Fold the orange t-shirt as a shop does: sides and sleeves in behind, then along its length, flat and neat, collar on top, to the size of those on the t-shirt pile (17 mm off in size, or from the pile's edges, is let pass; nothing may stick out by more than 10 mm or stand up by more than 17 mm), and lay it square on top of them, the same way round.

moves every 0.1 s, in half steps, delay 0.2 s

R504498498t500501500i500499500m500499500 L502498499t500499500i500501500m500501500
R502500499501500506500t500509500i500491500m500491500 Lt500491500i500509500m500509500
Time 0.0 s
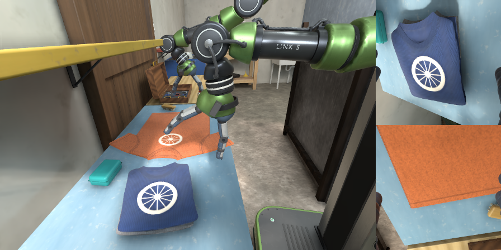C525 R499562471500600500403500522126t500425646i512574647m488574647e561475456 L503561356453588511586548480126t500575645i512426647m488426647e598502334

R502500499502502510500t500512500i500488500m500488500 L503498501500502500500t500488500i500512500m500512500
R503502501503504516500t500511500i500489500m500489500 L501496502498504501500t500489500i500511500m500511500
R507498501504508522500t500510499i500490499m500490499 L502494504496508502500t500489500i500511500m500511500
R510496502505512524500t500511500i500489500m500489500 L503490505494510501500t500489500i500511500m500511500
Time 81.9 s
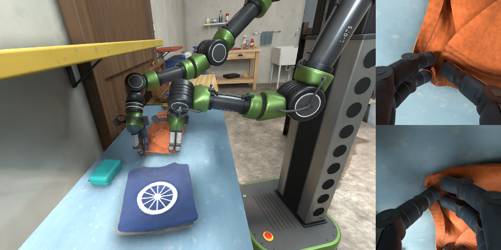C525 R453593399503600499508500600000t500492647i512509647m488507647e527517457 L483593402482598502489496599004t500510646i512490647m488487647e581547384

Ri500494500m500498499 L502506504t500494499i500505500m500508499
R504506502i500498499m500497498 Lt500498499i500506500m500508499
R504506502t500512494i500493496m500490495 Li500507499m500503499
R504504502t500520490i500486493m500484493 Lt500488495i500509496m500510496
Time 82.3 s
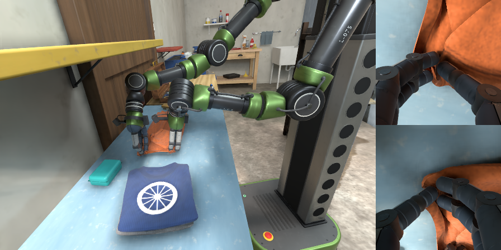C525 R453593400503600499508500600000t500491647i512505648m488505648e527517458 L483593402482598502489496599000t500507647i512493648m488489648e581547384

Rt500526485i500482490m500479489 L502506502t500479489i500514492m500516492
Rt500524486i500485492 Lt500473484i500519488m500521489
R504504504m500479489 Li500519489
Lt500475485
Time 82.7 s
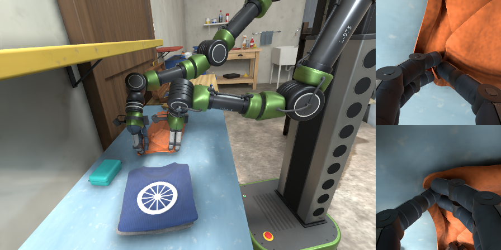C525 R453593400503600499508500600000t500494645i512500644m488505647e527517458 L483593402482598502489496599000t500506646i512495647m488491647e581547384

Lm500520491
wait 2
R504502504 L504500502
R504498504498502500500 L504498502
R504494506 L504494504
R504490508 L502490504
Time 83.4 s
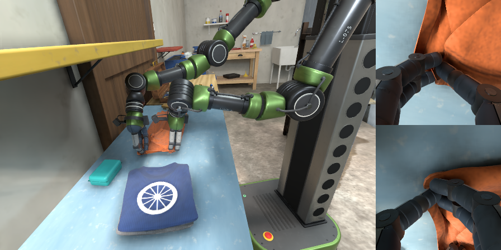C525 R453593400503600499509501600000t500495645i512499644m488505647e527517458 L483593402482598502489496599000t500505646i512495646m488491647e581547384

R502484508496500500500t500522487 L502484506t500481490i500513494m500515493
R502480508 L502478506t500488495i500505498m500511496
R502476508494500500500 L502476506500498500500m500510496
R504476510 L502474508
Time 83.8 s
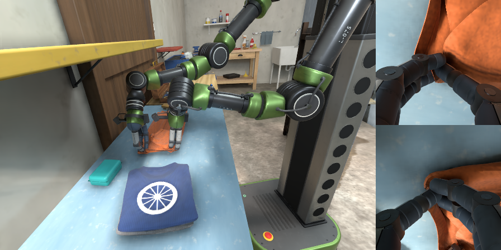C525 R453591401503600497509503600000t500495645i512499644m488505647e529520460 L483591403482598502489496599000t500504645i512499645m488491647e581547384

R502474510494500500500 L502474508
R502474508 L504474508
R502476508496500500500 L504476506500500498500
R502476508496500500500 L502476506
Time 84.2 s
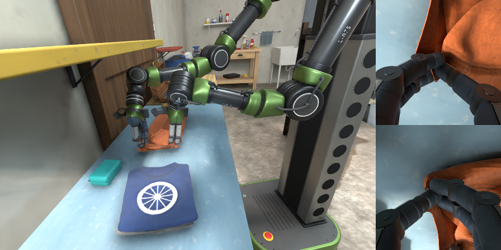C525 R454586402503600494509506599000t500495645i512500644m488505647e531522462 L483586404482598502488496599000t500504646i512498646m488491647e581547384

R502478508496500500500 L502478506
R502482506496500500500 L502482506
R502486504 L502486504
R502490504498500500500
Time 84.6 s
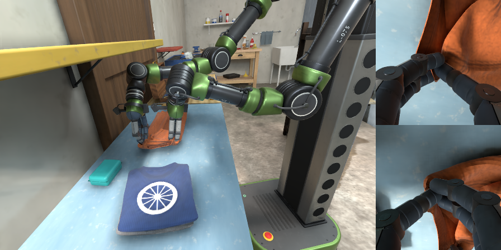C525 R454583403503600492509508599000t500495645i512500644m488505647e532524463 L483583405483599502488496599000t500504646i512498646m488491647e580547385

L502494502
hold
hold
R502498500
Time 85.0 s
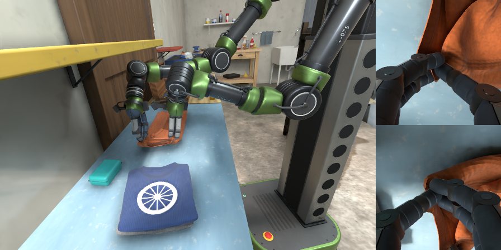C525 R453582403503600491509509599000t500495645i512500644m488505647e532524464 L483582405483599502488496599000t500504646i512498646m488491647e579547385

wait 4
L502500500
hold
hold
R502498502 L500498500
R502496504 L500496502498500502500
R502494508 L500494506
R502492510 L502494510
R503492514498500502500 L503492514
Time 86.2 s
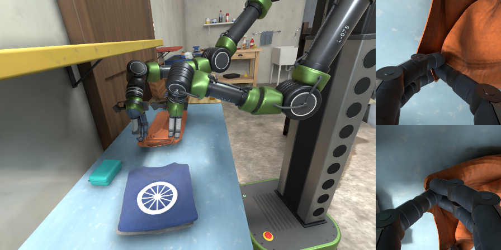C525 R453582403503600491509509599000t500495645i512500644m488505647e532524464 L483582405483598501488497599000t500504646i512498646m488491647e580547385

R503490518 L503492516
R505488522496500500500 L503488518
R505486526494500500500 L503488522500502500500
R505486530492500500500 L503486526
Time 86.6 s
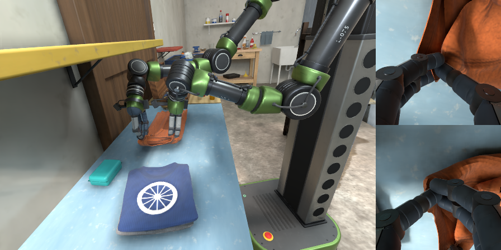C525 R454580406502599490509510599000t500495645i512500644m488505647e533526466 L483580408482598501488497599000t500504646i512498646m488491647e579547385

R503484534490500500500 L505484530
R504482538488500500500 L505482532
R504480542486500501500 L505480534
R506480542486500501500 L503480536
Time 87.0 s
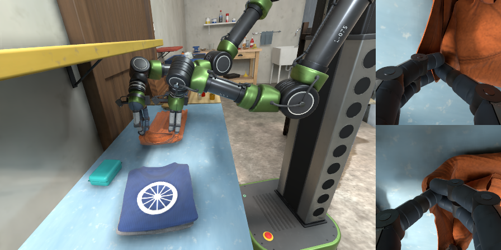C525 R454578411502599485509514599000t500495645i512500644m488505647e535530470 L484578412482598501489497599000t500504646i512498646m488491647e579546387

R506482544486500501500 L506480538
R506482544486500503500 L506482538500502500500
R506482546488500500500 L506482540
R506482544492500500500 L506482540
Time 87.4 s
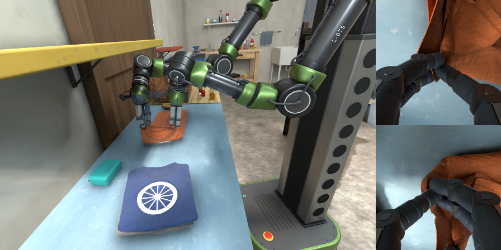C525 R455575418502597477509523597000t500495644i512500644m488505647e538533476 L484575418482598501489497599000t500504646i512498646m488490647e578546389

R506484544 L506482540
R506484544 L504484538
R506484544 L504484540500502500500
R506486546 L506486540
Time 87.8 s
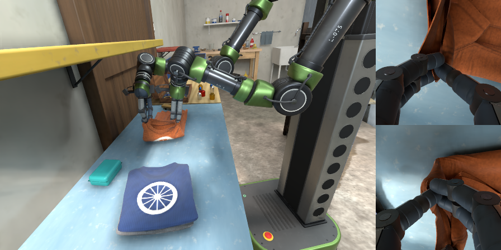C525 R455572426501596472509528596000t500495644i512500644m488505647e540535480 L485572425482598501489497599000t500504646i512498646m488490647e577545391

R506488546 L506488540
R504488546 L506490540
R504488544 L506490540
R506490544 L506490540500502500500
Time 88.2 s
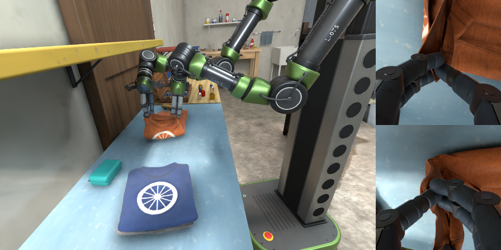C525 R456570434501596472509528596000t500495644i512500644m488505647e541536483 L485570432483598501490498599000t500504646i512498646m488490647e575545393

R506492546 L506490540
R506494546 L506492542
R506494548 L506494542
R506496546 L506498542
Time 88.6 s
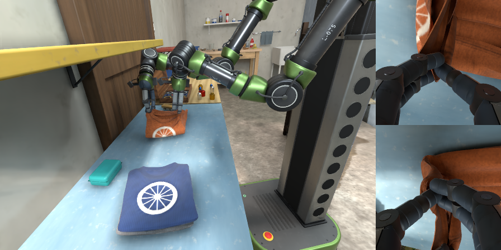C525 R456568442501596472509528596000t500495644i512500644m488505647e542537486 L486568439483598501491498600000t500504646i512498646m488490647e574544396

R506498546 L506498540502502500500
R506500546 L506500542
R506500546 L506500540
R506502546 L506504540
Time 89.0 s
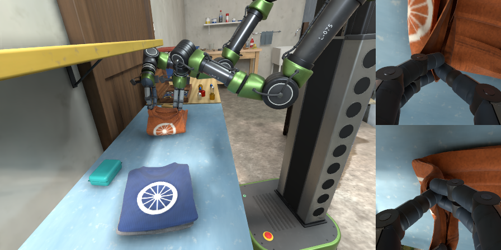C525 R457568450501596472509528596000t500495644i512500644m488505647e543538489 L486568447483599501492497600000t500504646i512498646m488490647e573543399

R506504546 L506504540
R506506544 L506506540500502502500
R506508544 L506508540
R506510544 L506508540
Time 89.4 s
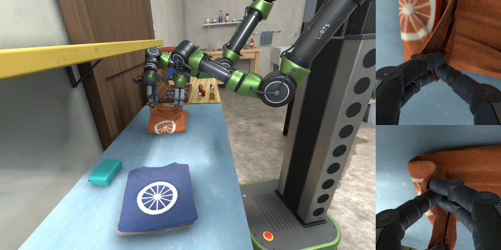C525 R458569459501596472509528596000t500495644i512500644m488505647e543539492 L487569454483599501492497600000t500504646i512498646m488490647e572542402

R506510544 L506510540
R506512544 L506512538
R504512544 L506514538500502500500
R506514542 L505514536
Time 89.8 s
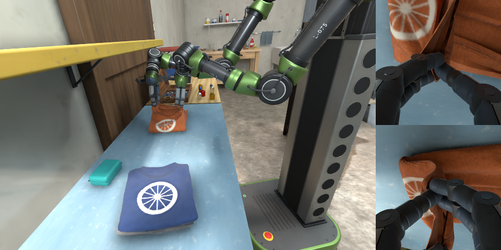C525 R458571466501596472509528596000t500495644i512500644m488505647e544539495 L488571462482598501493497600000t500504646i512498646m488490647e572541405

R506516540 L505516536
R506518540 L505518536
R506518540 L505518534
R506518538 L505518534
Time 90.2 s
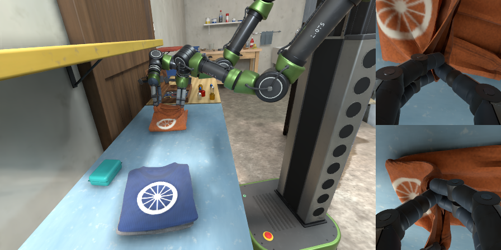C525 R459574474501596472509528596000t500495644i512500644m488505647e545539498 L488574468483598501494498600000t500504646i512498646m488490647e571540407

R505518536 L505520532500502500500
R505520534 L505520530
R503518532 L505518528
R503516528 L505516524
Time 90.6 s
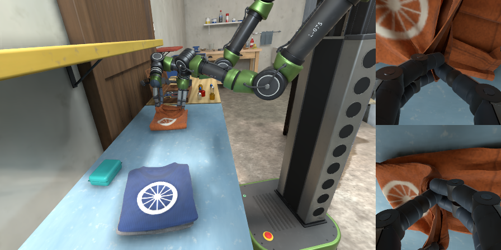C525 R459577481501596472509528596000t500495644i512500644m488505647e545539500 L489578474483599501494498600000t500504646i512498646m488490647e571539410

R503514526 L503514522
R505512520 L503514518
R503510518 L503510516
R503508514 L504508512
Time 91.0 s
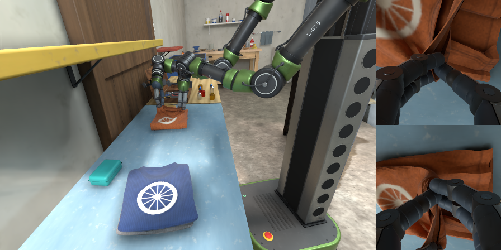C525 R460581486501596472509528596000t500495644i512500644m488505647e545539502 L489581479483599501494498600000t500504646i512498646m488490647e570538412

R502506510 L504504510
R502502506 L502504506
R502500504
L502500500
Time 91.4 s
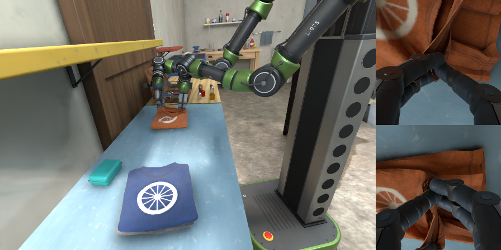C525 R460582489501596472509528596000t500496644i512500644m488505647e545539503 L489583481483599501495498600000t500504646i512498646m488490647e570538413

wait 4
R504498498
R504498496 L502498498
hold
hold
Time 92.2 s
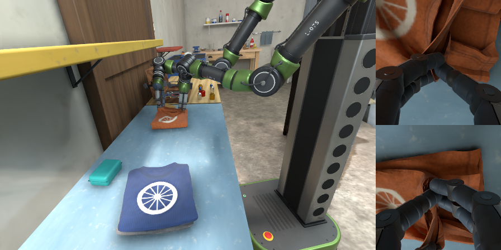C525 R460583489501596472509528596000t500496644i512500644m488505647e545539503 L489583482483599501495498600000t500504646i512498646m488490647e570538413

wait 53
R502498500
R502498502 L502500502
R500500506 L502502506
R500502510 L502504510
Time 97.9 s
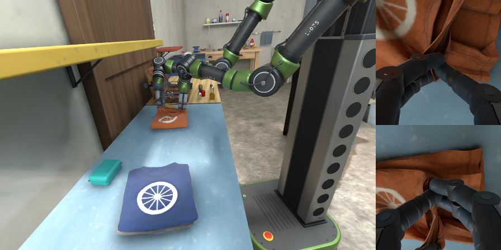C525 R460583489501596472509528596000t500496644i512500644m488505647e545539503 L489583482483599501494498600000t500504646i512498646m488490647e570538413

R501506514 L503504514
R503506516 L503506516
R503508518 L503506516
R501508518 L503508516
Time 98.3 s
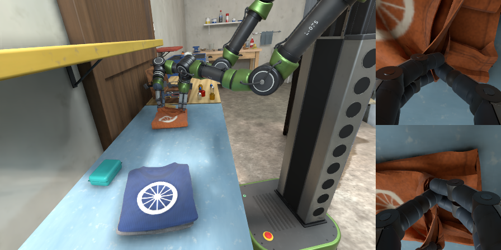C525 R460584492501596472509528596000t500496644i512500644m488505647e545539504 L489584484483599501494498600000t500504646i512498646m488490647e569537414

R501508516 L503508516
R501508516 L503508516
R501508514 L501506514
R500506512 L500506512
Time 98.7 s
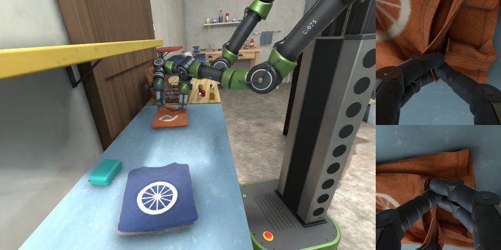C525 R460585495501596472509528596000t500496644i512500644m488505647e544538505 L489586487483599501495498600000t500504646i512498646m488490647e568536416

R502506506 L502506508
R502504504m500484491 L502506504
R502502500
hold
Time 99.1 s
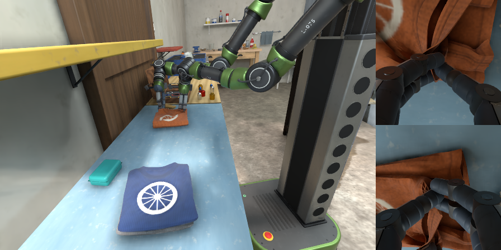C525 R459587497501596472509528596000t500498643i512500644m488501646e544538506 L489587489483599501494498600000t500504646i512498646m488490647e568535417

Rt500519489 L502500498
hold
hold
Ri500487493
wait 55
L504496498
R502494498500498502500 L502494498
R502492498 L502490498
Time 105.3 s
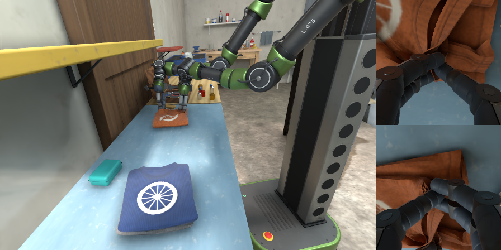C525 R459587497501596472509528596000t500498643i512500644m488501646e544538506 L489587489483599501495498600000t500504646i512498646m488490647e568535417

R502490496 L502488498
R504488496500498500500 L502486498500498500500
R504484496 L502484498
R502482496500496500500 L502482498500498500500
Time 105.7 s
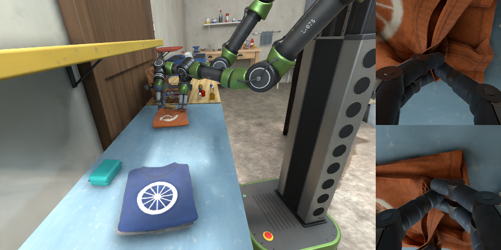C525 R459586496501596472508528596000t500498643i512500644m488501646e544538506 L489586489483598501494498600000t500504646i512498646m488490647e568535417

R502482496500496502500 L500478498
R500480496 L500478498500498500500
R502480498500496502500 L500478500502496500500
R500480498 L500478504
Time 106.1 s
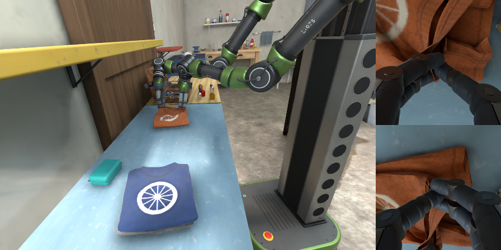C525 R459584496501596472506528596000t500498643i512500644m488501646e544538506 L489583489483599501493498600000t500504646i512498646m488490647e568535417

R500482500 L500480506
R500482502500496502500t500512494i500493497m500492495 L500480510500498502500
R500482506t500506497i500497499m500496498 L500482512
R498482506500496502500t500502499i500501500m500500499 L499484514500496500500
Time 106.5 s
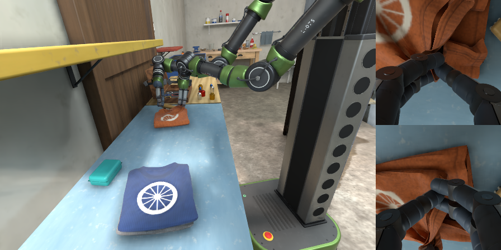C525 R459581496501596472504528596000t500498643i512500644m488501646e543537506 L488580489483599501492497600000t500504646i512498646m488490647e567534418

R496484508t500498500i500503501m500502500 L499488514
R496486508500496500500t500499500m500501500 L499490514
R498488508 L499490514502498500500
R498488508m500499500 L498490512
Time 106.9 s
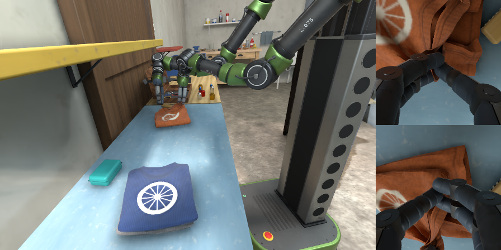C525 R458578497501596472502528596000t500496644i512503645m488504646e541536507 L488577492483599501490497599000t500504646i512498646m488490647e566533420

R500492506500498502500 L500492510
R500492504 L500494506500498502500
R500494502 L502496504
L502496502
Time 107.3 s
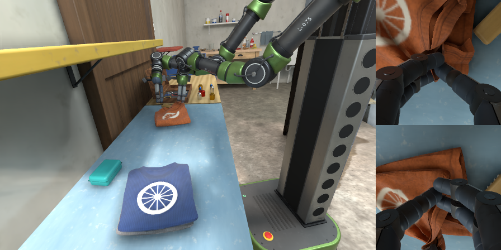C525 R458576499501596472500528596000t500495644i512503645m488504646e540535507 L487576495483599501489497599000t500504646i512498646m488490647e565531421

hold
R502498500 L502498500
hold
hold
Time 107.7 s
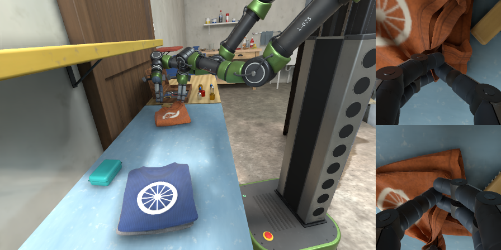C525 R457576499501596472500528596000t500495644i512503645m488504646e540535508 L487576495482598501488497599000t500504646i512498646m488490647e565531422

hold
L502500500
R502498498502498500500t500493501i500508502m500507501 L502502500500498500500
Rt500481502i500517502m500518501 L500504502
R502498500502496500500t500477501i500529501m500523500 L500506502502496500500
R500498500504496500500t500476500m500524500 L498510504502494500500
R500500500 L498512506502494500500
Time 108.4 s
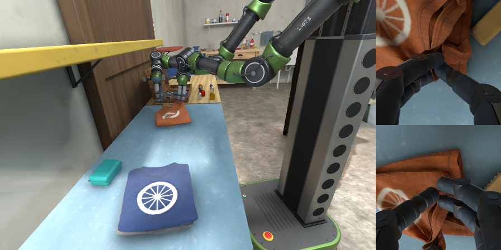C525 R457576499501596473499527596012t500484646i512513647m488513647e540535507 L487577496482598501487497599000t500504646i512498646m488490647e565531422

R500500498506496500500 L498516506502494500500
R500500500506496502500t500497500 L500516506502492500500
R498500500506496502500 L498518506502492500500
R498500500506496502500t500501500 L498518506502492500500
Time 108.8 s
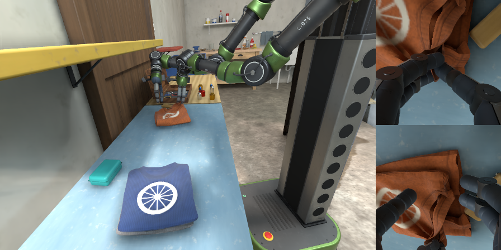C525 R457577500502597475497525597050t500465645i512533647m488532647e539534507 L486579497483598501484496599000t500504646i512498646m488490647e565531423

R500500500506496500500 L498518506502494500500
R500500500506496500500 L500518504
R500500500504496500500 L500518502502496500500
R500500500504496500500 L502516500
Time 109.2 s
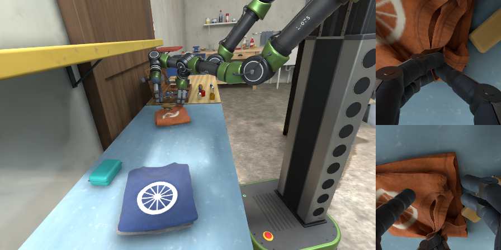C525 R456577500502598479494521598050t500466645i512534647m488533647e538534507 L486583498483599502479495598000t500504646i512498646m488490647e565530423

R500500500504496500500 L502514500
R500500500504496500500 L502510500
L502508498
L502504498
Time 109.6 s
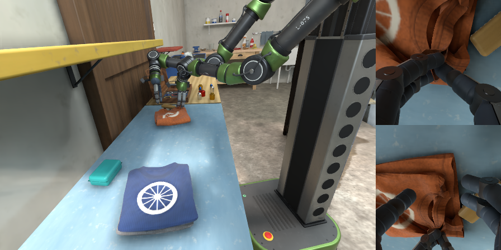C525 R456577500503598481492519598050t500466645i512534647m488533647e537533506 L486586499483599502478494597000t500504646i512498646m488490647e565530424

hold
hold
hold
hold
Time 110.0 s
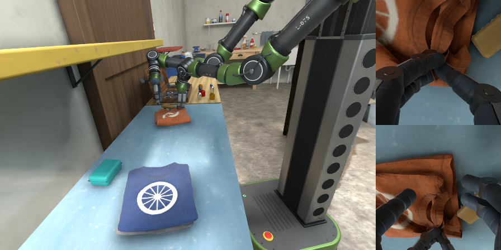C525 R456577501503598482491518598050t500466645i512534647m488533647e537533506 L485587499483599502478494597000t500504646i512498646m488490647e565530424

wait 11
L502500500
L502498502t500493495i500502498m500507496
L502498504t500506498i500491500m500497498
L500498508t500516500i500484501m500488500
L500498510i500486501m500486500
L500496512t500517501i500483501m500486500
L500496512t500510500i500490500
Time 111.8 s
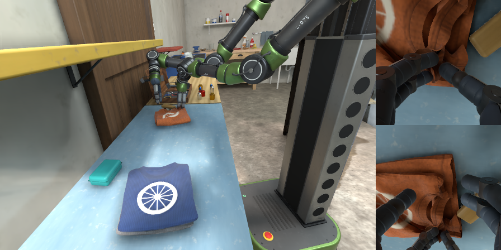C525 R456577501503598482491518598050t500466645i512534647m488533647e537533506 L485587500483599502478494597015t500516645i512486646m488482647e564529425

L501496514t500505500m500494500
L501498514m500498500
L501498514m500501500
L500496512m500503500
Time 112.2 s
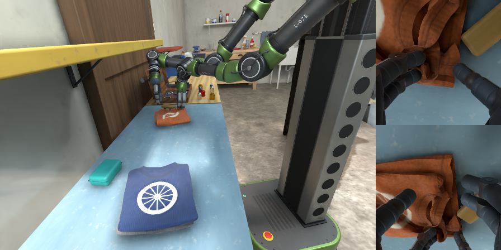C525 R456577501503598482491518598050t500466645i512534647m488533647e537533506 L485587503483599502478494597033t500525645i512477646m488473646e563527426

L500496510
hold
L502498504
L502496500
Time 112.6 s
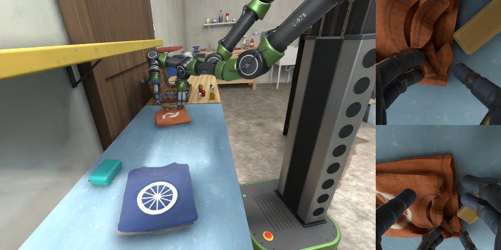C525 R456577501503598482491518598050t500466645i512534647m488533647e537533506 L485586505483599502478494597031t500525645i512476646m488476646e562525428

L502492500
L502486498
L502480496
L502472494
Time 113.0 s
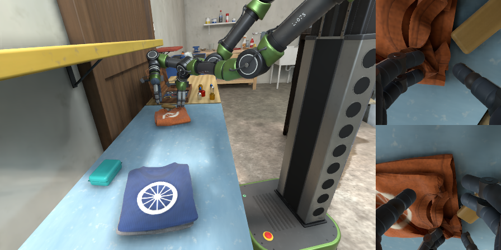C525 R456577501503598482491518598050t500466645i512534647m488533647e537533506 L485586505483599502478494597031t500525645i512476646m488476646e562525428

L500466490
L501460486
L503454482
L507452472
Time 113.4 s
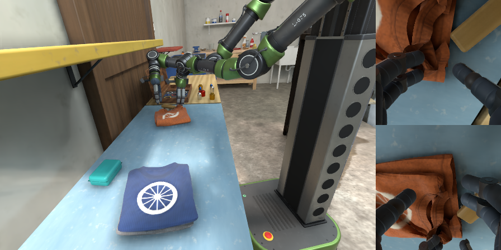C525 R456577501503598482491518598050t500466645i512534647m488533647e537533506 L484580504483599502478494597031t500525645i512476646m488476646e562526427

L508452460
L512460445
L515468435
L519476431
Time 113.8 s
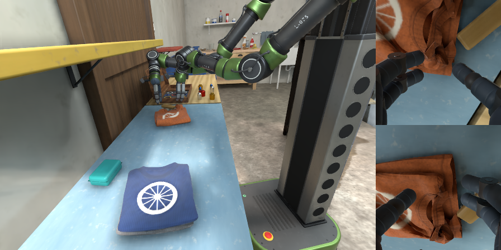C525 R456577501503598482491518598050t500466645i512534647m488533647e537533506 L485573498483598502478494597031t500525645i512476646m488476646e564530423

L519482429
L519488427
L519492425
L519494425
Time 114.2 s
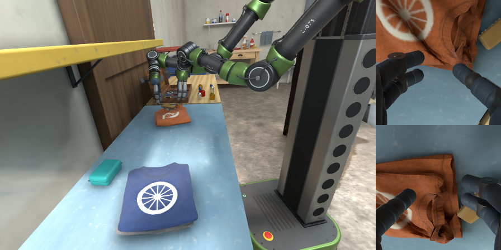C525 R456577500503598482491518598050t500466645i512534647m488533647e537533506 L488569486483598502478494597031t500525645i512476646m488476646e569536416

L519496425
L519498425
L517500425
L517500425
